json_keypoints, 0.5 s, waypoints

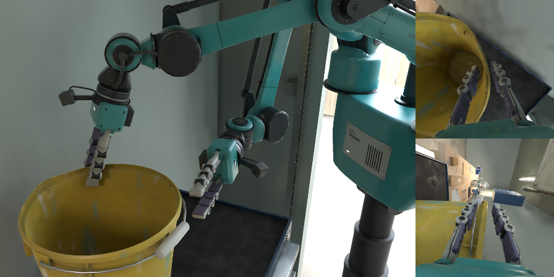R 677 207 1217, 65 76 -6, 10 -1 99, 36. L 850 34 1214, 34 2 -94, 5 -100 0, 28. Camera 891 794 1652, -32 -83 -45, -93 36 0
{"right": {"points": [598.9, 116.2, 1224.3, 674.1, 207.2, 1189.4, 679.7, 206.8, 1245.0]}, "left": {"points": [809.0, 31.8, 1326.4, 851.2, 9.9, 1213.6, 848.9, 58.2, 1213.7]}}

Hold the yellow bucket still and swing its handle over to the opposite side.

{"right": {"points": [598.8, 116.1, 1224.4, 674.0, 207.2, 1189.4, 679.6, 206.7, 1245.1]}, "left": {"points": [808.9, 31.8, 1326.5, 850.6, 24.1, 1213.8, 849.6, 44.1, 1213.9]}}
